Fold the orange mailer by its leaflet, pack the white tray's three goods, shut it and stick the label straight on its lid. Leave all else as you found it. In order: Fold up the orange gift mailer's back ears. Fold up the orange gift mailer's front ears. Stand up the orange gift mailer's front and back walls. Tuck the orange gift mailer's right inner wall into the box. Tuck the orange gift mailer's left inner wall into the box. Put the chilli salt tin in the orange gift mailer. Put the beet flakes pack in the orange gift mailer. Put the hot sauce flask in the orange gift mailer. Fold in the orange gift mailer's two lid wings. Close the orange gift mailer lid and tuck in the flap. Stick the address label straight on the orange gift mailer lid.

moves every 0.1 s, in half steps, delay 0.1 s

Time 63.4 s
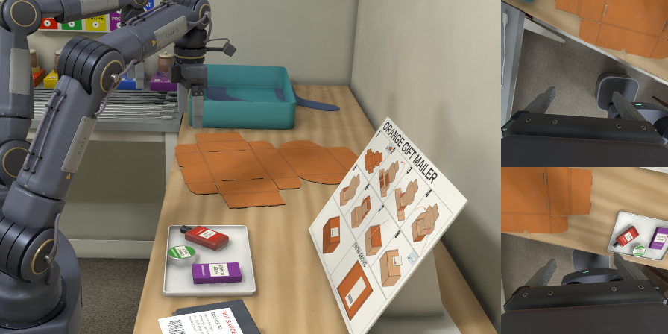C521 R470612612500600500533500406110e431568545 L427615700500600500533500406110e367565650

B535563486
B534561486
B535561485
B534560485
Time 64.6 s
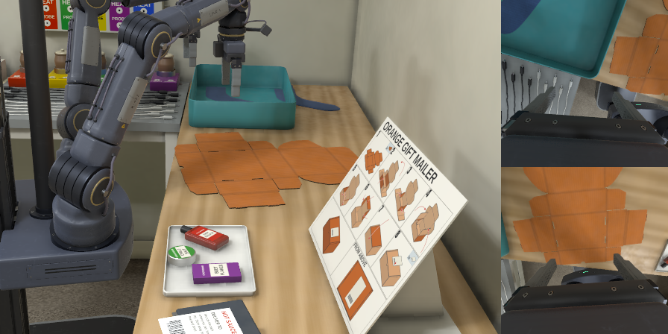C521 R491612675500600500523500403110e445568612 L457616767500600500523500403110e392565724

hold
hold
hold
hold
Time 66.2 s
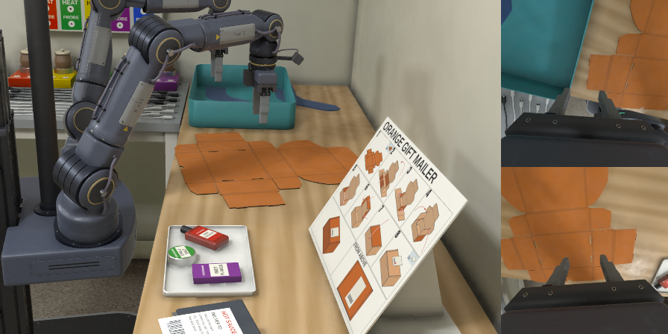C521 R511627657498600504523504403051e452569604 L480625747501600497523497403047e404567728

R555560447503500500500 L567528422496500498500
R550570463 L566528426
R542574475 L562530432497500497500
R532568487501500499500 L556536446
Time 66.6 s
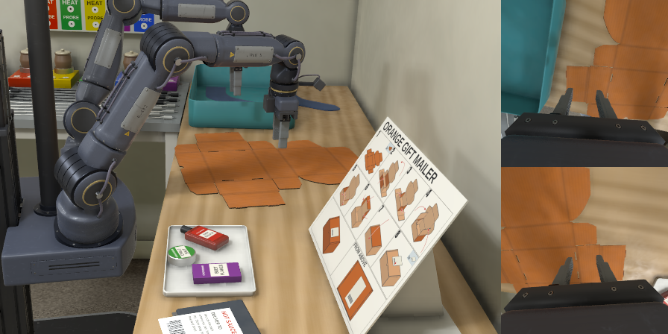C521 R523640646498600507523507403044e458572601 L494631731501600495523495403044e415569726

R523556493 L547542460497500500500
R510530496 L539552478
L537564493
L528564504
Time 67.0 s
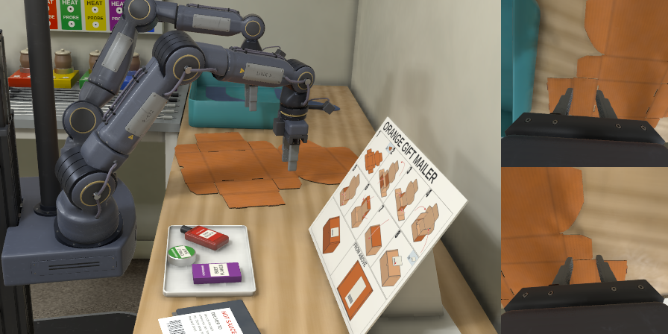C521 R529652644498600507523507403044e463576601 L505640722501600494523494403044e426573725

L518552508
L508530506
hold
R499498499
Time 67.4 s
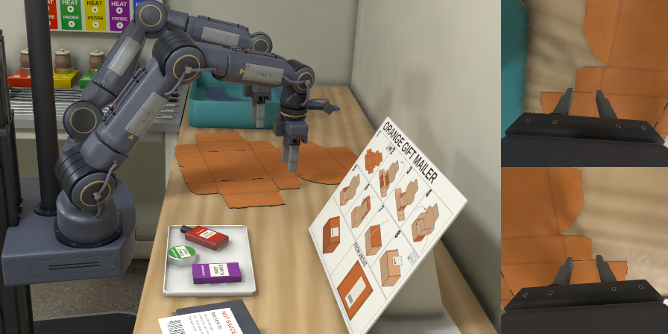C521 R529652644499600507523507403044e463575601 L510652723501600494523493403044e432577726

hold
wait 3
L499496499
R497498500
hold
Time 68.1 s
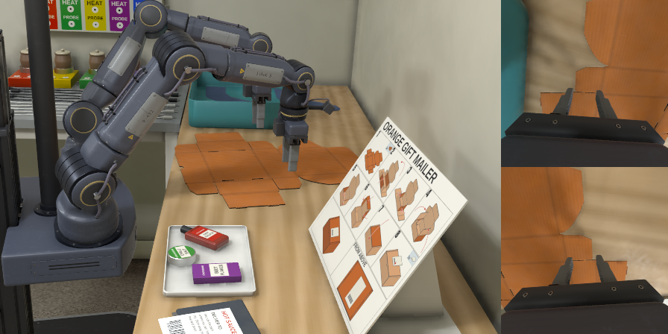C521 R529652644499600507523507403044e463575601 L510651723501600494523493403044e432577726

hold
R499498499
R499514499 L497514500
R497542497 L496544501
R497558497 L497560503
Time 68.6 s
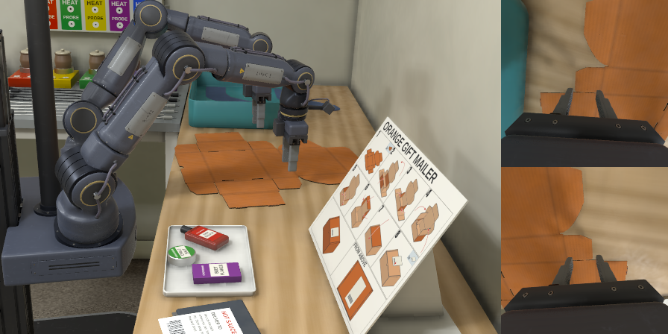C521 R528654644499600507523507403044e464576602 L510654723501600494523493403044e433578726

R497552497 L499552501
R497536500 L499536499
R497524503 L499526496
R497514506 L499514493
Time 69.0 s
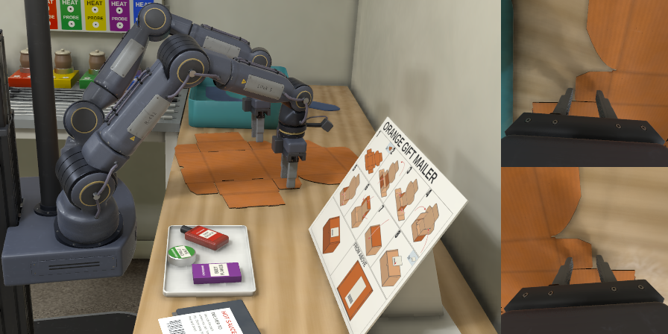C521 R528664644499600507523507403044e466578602 L510664724501600494523493403044e435580727

R495506507 L499504490
R495500510 L501498489
R495496510 L502496487
R497496508
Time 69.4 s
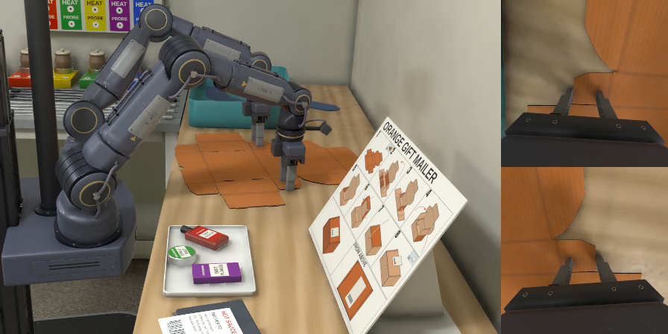C521 R528665646499600507523507403045e466578603 L510665722501600494523494403045e435580727

hold
hold
hold
R494498484 L499496469
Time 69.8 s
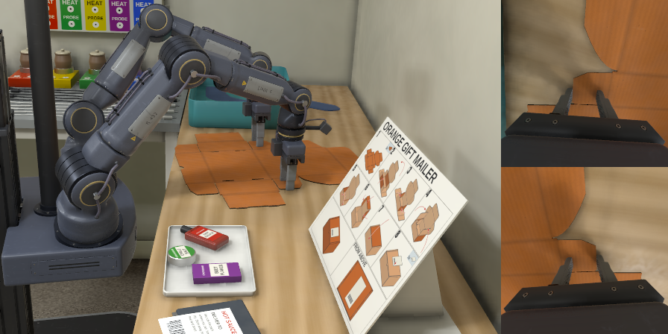C521 R528665646499600506523506403046e466578604 L510665722501600495523495403045e436580726

R492498461 L495496445
R491496449 L495494432
R492494453 L496494436
R493488474 L498490456
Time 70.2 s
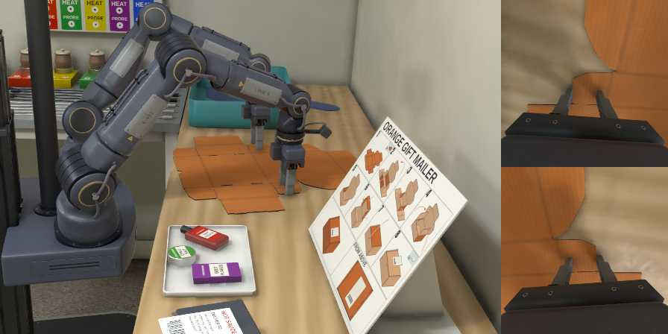C521 R527665637499600506522506403046e464576599 L509665713501600495523495403045e435578724

R494480497 L500480476
R494464514 L502462482
R492448524 L503448473
R488442538 L506444459496502498500
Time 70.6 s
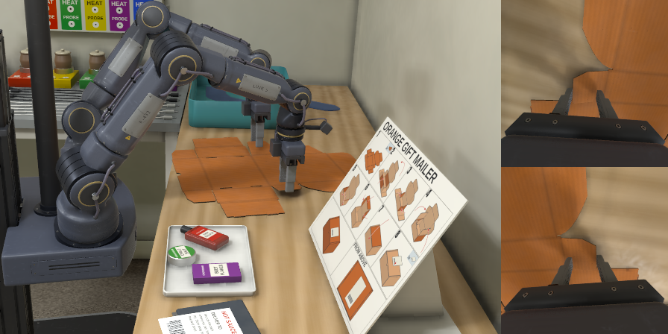C521 R527660635499600506522506403046e462575597 L509660709501600495523495403046e435577722

R485448552 L511450447
R483460564 L513460434
R481476571 L516476426496500498500
R481494577510500505500 L516494423489500497500
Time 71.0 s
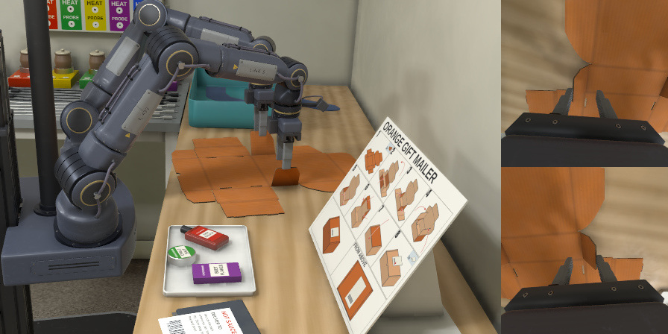C521 R524649645499600506522506403045e460573600 L512649699502600495523494403045e435575717

R480510573518500505500 L515512427480500496500
R483534559525500507500 L511534441473502495500
R488552541532500509500 L508552458469502493500
R497562511529500508500 L502560487471500494500
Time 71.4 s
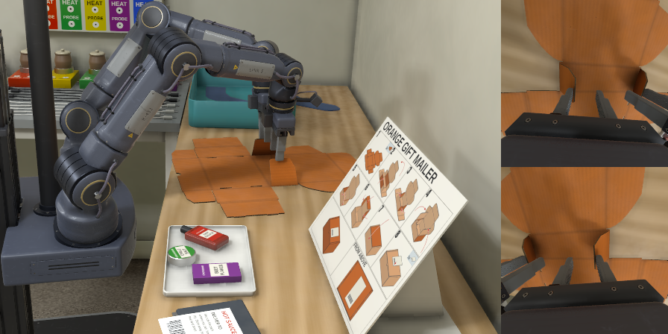C521 R521652658496598518522519404044e461574603 L515652686504598481522481404044e438577715

R499546496527500505500 L497546503475498493500
R498532491515500502500 L494532508485500495500e500514535
R499518496 L497518503
L499508501
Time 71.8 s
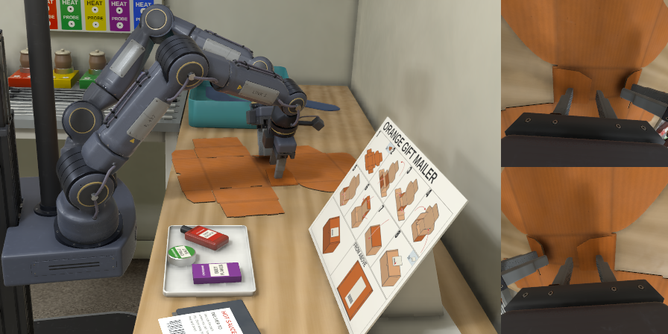C521 R521661659492594533521534408044e466577597 L515661685508594467521466408044e438580723

R499500496 L499500501503500500500
R502482485489500497500 L495482515511500503500
R506468468478500496500 L492468529521500505500
R509468454472500493500 L488468546529500506500
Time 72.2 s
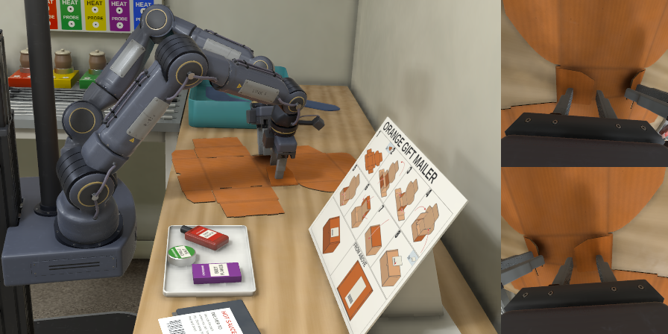C521 R522658656494596526522527406044e464576599 L514659689506596474522473406044e437579721

R504480442469500493500 L478480553531500507500
R466488442476500495500 L443488539522500507500
R423492443486500497500 L407492520514500503500
R403496442 L388496508507500499500
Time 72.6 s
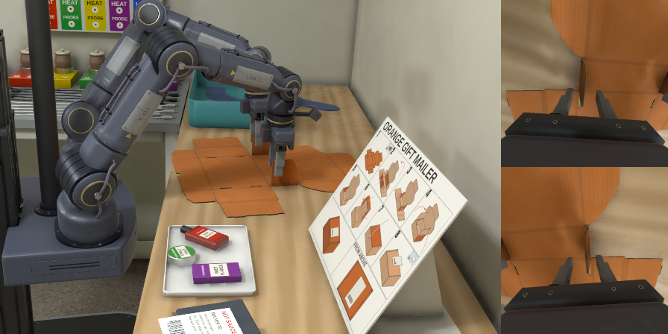C521 R515656643498600510523510403044e456570596 L503656697502600490522490403044e429573720

R401504442497500500500 L385504508
R402508443497500500500 L386508509501500501500
R401510442 L385510508
R401510442 L386510506501500501500
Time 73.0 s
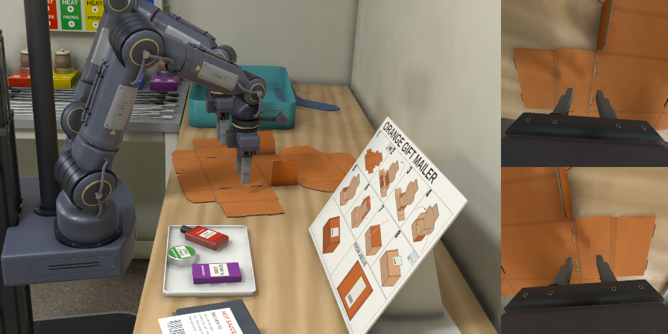C521 R495657631498600508522508403044e440564584 L479657698502600492522492403044e409566722

R403510445497500500500 L388510508
R420506454 L406506507501500501500
R441508465 L432508505
R467520479 L463520504
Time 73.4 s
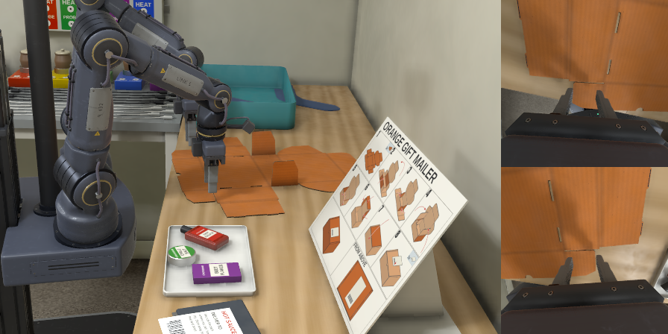C521 R478659621499600507523507403044e426563573 L459659700502600493522493403044e392563722

R489532494 L487532501
R500530503 L500532497
R498522504 L500522494
R495510507 L500508492
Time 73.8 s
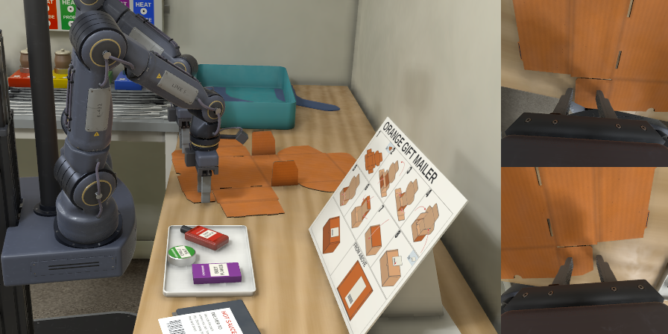C521 R476665621498600507522507403044e428563574 L458665700502600493523493403044e394563723

R495502510 L502500490
R497498511 L502498490
R497496508 L500498492
L500498492
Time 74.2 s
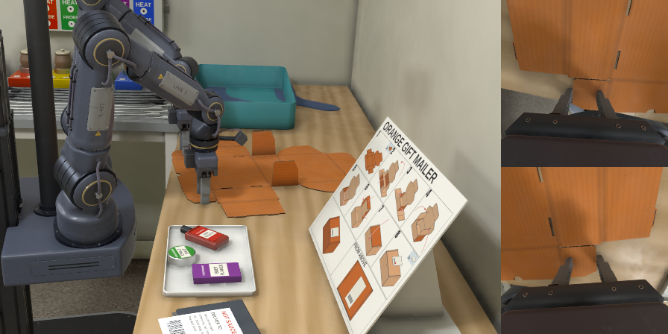C521 R476665622498600506522506403046e429562575 L458665698501600494523494403046e395563722

hold
R498498507
hold
R498496507 L500496492
R497488508 L500488492
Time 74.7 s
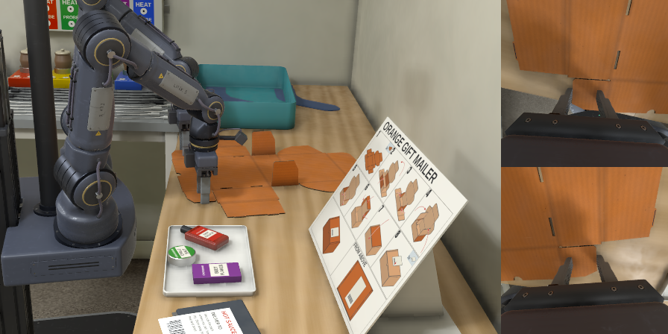C521 R476665622498600505522506403046e429562575 L458665698501600494523494403046e396563722

R497478508 L502478490
R495462515 L502462485
R493450522 L504450475
R491444538 L507444461
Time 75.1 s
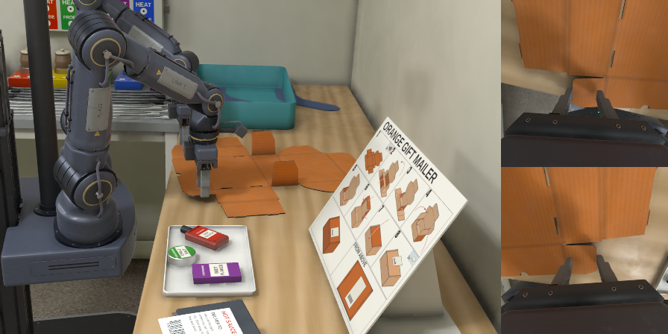C521 R476658624499600505522505403046e426562573 L459658697501600495523495403046e392563722

R488448552 L511448447
R484460566 L514460436
R483472567504500502500 L514472433
R481484569510500502500 L514486430492500497500
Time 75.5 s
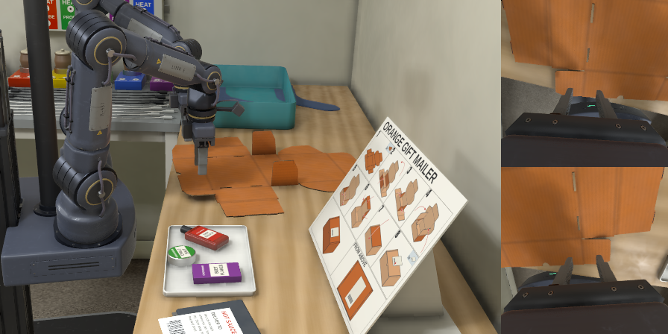C521 R473650636498600507522507403044e428562576 L462650685502600494522493403044e395563721

R483502567517500504500 L513502431483500496500
R485522555524500505500 L511522444476500495500
R488540541531500507500 L508540458469500493500
R495548515529500506500 L502550485471500492500
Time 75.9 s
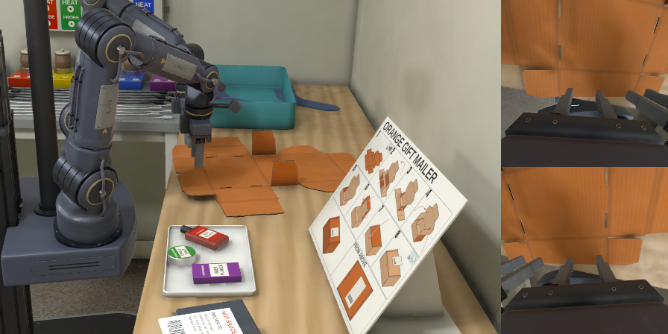C521 R470652647495598519522520405044e430562579 L464653673504598481522480404044e399563720

R500548494524500505500 L498548507476500495500
R501534489514500503500 L497534511486500497500
R500518494506500500500 L498518504
L497506500
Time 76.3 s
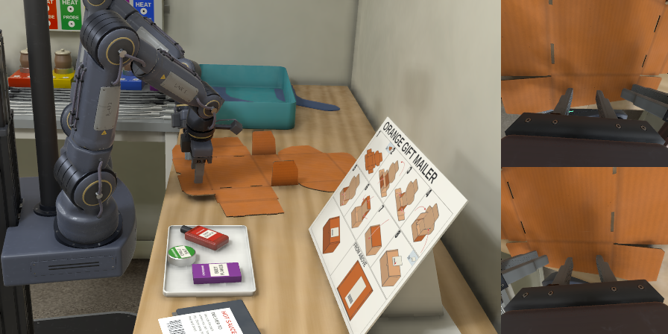C521 R470661647492594533521534408044e433563578 L464662674508594467521466408044e401564722

R497498497499500499500 L497498503
R502482485489500497500 L494482514510500502500
R506468471478500496500 L492468529522500504500
R509470454472500493500 L490470545529500506500
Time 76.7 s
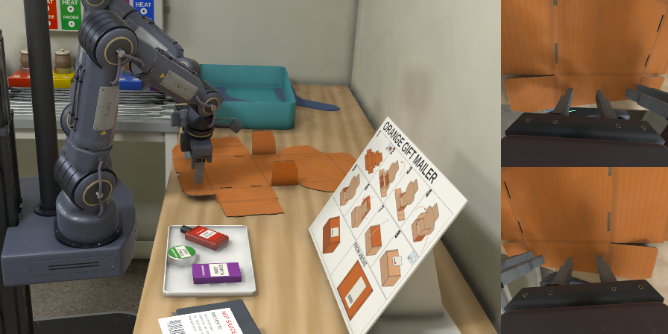C521 R471659645493596528522529407044e432562577 L463660676507596471521471407044e399564722

R512482445471500492484 L492480556532500509492
R509492459481502482500 L523490555525500512500
R505496482493502471500 L560494548518500516500
R502498493500502465500 L583500538509500519500
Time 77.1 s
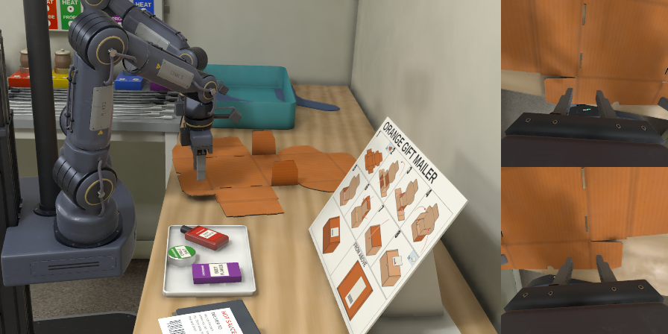C521 R473656636506599512523511403035e426562574 L468656688498600492523492403044e405564721

R500500494502502463500 L591502531503502519500
R500498494503502465500 L591504522501502518500
R499496496502502466500 L590504521499500517500
R499496496502502466500 L592502521499500517500
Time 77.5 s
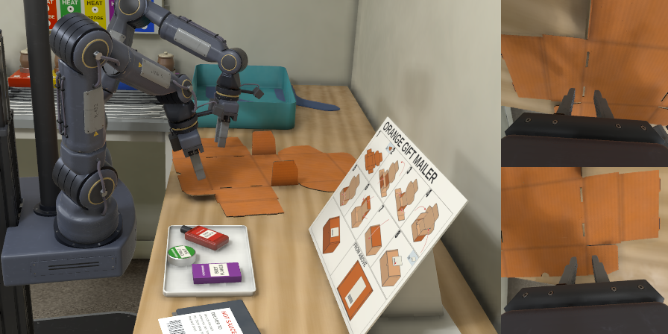C521 R474656635532594513524506403028e419563568 L488656694483598493523497403036e427571719

R500498494502502466500 L592502521499500517500
R500496494504502466500 L593502518499500517500
R499496496503502468500 L591502520499500517500
R500494497501502472500 L576500518499500514500
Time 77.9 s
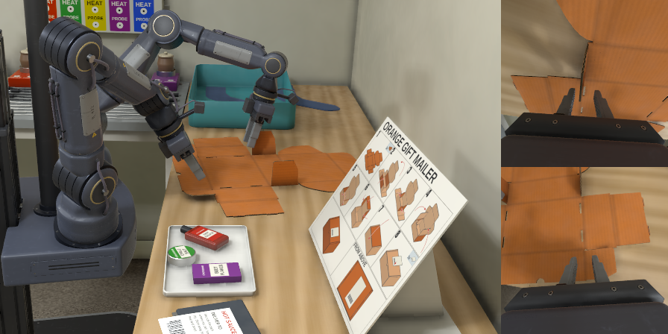C521 R474655634554583515523502403028e416564564 L508657698470595492523499403036e449587714

R499494499502502479500 L556500514501500510500
R499496499502500487500 L529500508
L507498502500500500500
hold
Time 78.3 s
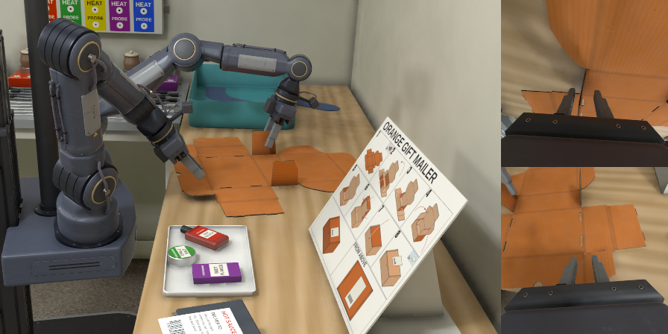C521 R474655633563576515523500403028e416564564 L515657700465593492523500403036e458596711

hold
R499500501500502500500 L503500500
R497500503500504500472 L504500499500502500464
L503500500
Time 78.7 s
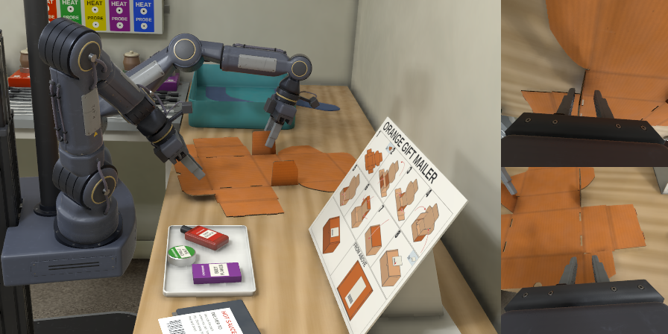C521 R474655634563576514522500402028e417564565 L516657700465593492522500402036e459597710

hold
hold
hold
hold
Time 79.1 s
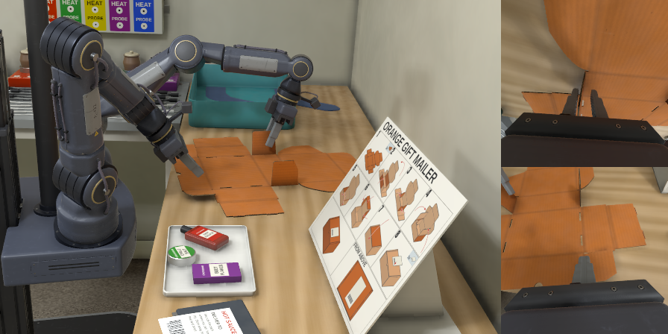C521 R474655634563577514522500402000e417564565 L516657700465593492522500402009e459598710

L497498500
hold
R500500500498500504500 L497496500502500496500
R504498502495500515500 L493494498504500483500
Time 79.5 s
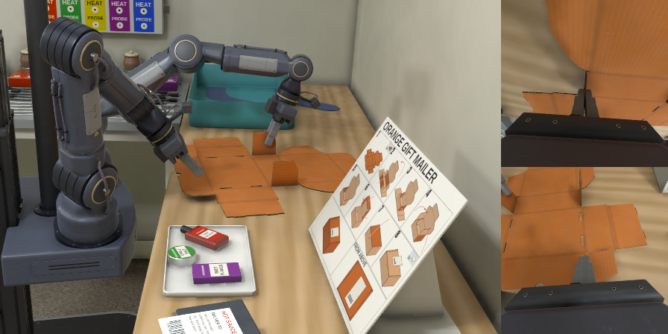C521 R474655634562577514522500402000e417564565 L516657700466594493522500402002e458597711

R510494502493500528500 L490490498506500471500
R511492503493500536500 L486486497507502464500
R514494503493500539500 L485486498509502462500e425432522
R515494505493500539500 L485488498507500461500
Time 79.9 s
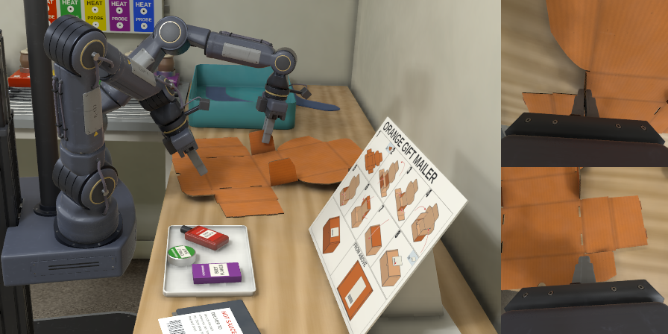C521 R477654634541591509521500402000e420563568 L514655699488599498521500402002e445582714

R515494505491500538500 L485488498507500461500
R514496503491498538500 L483488496510500461500
R514498503490498539500 L483490496510500461500
R514500503491500538500 L482490495509502459500
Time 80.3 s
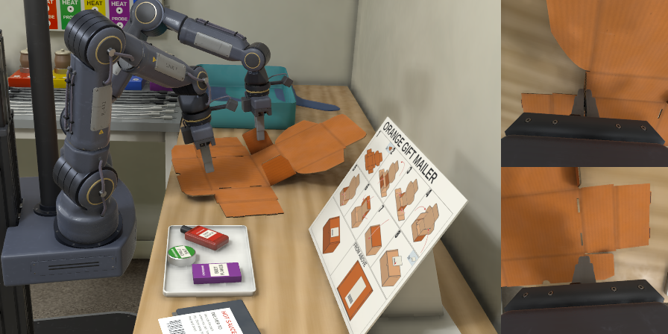C521 R480653635518598504522500402000e426562574 L511653699512599503522500402002e433574716

R515502505491500538500 L482492495507500461500
R517506504491500538500 L480494496509500462500
R517510504493500536500 L483496496509500462500
R524514505495500524500 L482496498510500461500
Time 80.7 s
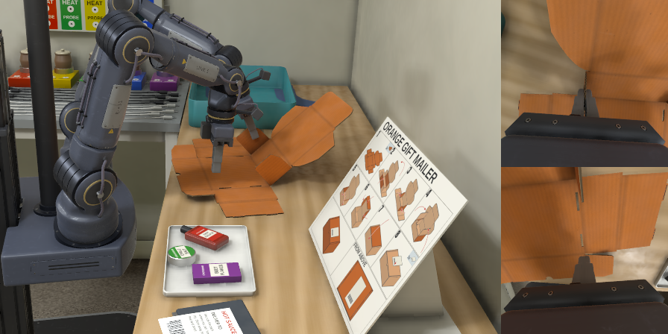C521 R484654636486599497522500402000e442564587 L507652698542590510522500402002e415565716

R531518507497500511500 L480498496510500461500
R534522507 L479500495509500462500
R532524506 L479502495507502464500
R528522504 L480504496509502465500
